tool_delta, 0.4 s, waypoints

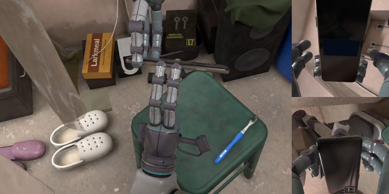R -48 458 331, -11 61 -79, 13 79 60, 70, tips 0 -45 146, 12 42 147, -12 42 147. L -1 466 308, 20 -61 77, 13 79 60, 101, tips 0 59 146, 12 -58 146, -12 -58 147. Camera 1322, -9 87 48, 100 10 0

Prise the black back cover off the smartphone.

R499500498500503500485t500527495i500476496m500476496 L500500500500500500499t500500500i500500500m500500500
